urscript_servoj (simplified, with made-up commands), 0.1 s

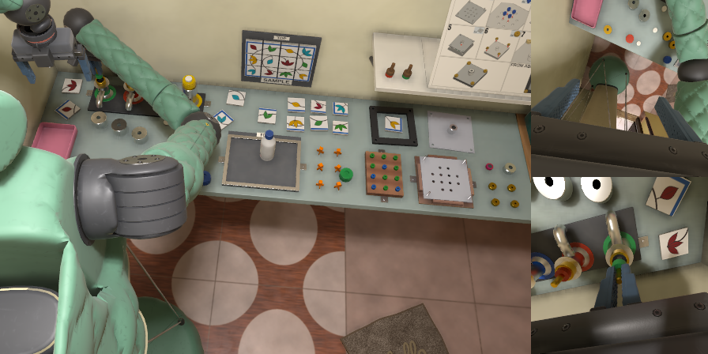R joints 43 12 -49 81 39 -102 56, 824 6 930, 0 0 -100, 18 98 0, 8. L joints 164 -2 -139 135 -17 33 -126, 443 -36 1347, 0 0 -100, 0 -100 0, 110. Torso joints 896. Camera -303 -366 2200, 47 -10 -88, -11 -99 6
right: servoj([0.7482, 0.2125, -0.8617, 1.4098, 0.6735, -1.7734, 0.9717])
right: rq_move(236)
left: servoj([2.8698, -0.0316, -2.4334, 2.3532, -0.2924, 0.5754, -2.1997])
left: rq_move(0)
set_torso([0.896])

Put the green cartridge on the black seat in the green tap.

right: servoj([0.7419, 0.2106, -0.8646, 1.3982, 0.6677, -1.7598, 0.9671])
right: rq_move(254)
